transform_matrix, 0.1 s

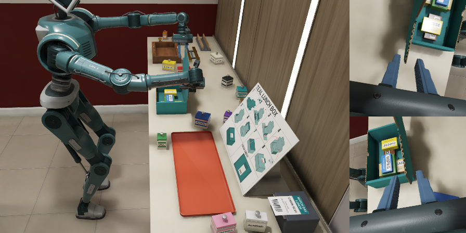R 622 -201 1016, -1 76 -65, 100 0 -2, 30. L 623 160 1032, -1 -37 -93, -100 1 0, 27. Base. Camera 455 -1425 1678, 7 83 -56, 100 -7 2
right matrix: 0.014 1.000 -0.012 0.622 0.652 0.000 0.759 -0.201 0.758 -0.019 -0.651 1.016; gripper: 0.030
left matrix: -0.010 -1.000 -0.007 0.623 -0.929 0.012 -0.370 0.160 0.370 0.002 -0.929 1.032; gripper: 0.027
base: 0.000 0.000 0.000

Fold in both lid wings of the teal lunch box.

right matrix: 0.008 1.000 -0.005 0.623 0.651 -0.001 0.759 -0.168 0.759 -0.010 -0.651 0.989; gripper: 0.000
left matrix: -0.011 -1.000 -0.004 0.623 -0.929 0.011 -0.369 0.145 0.369 0.000 -0.929 0.995; gripper: 0.000
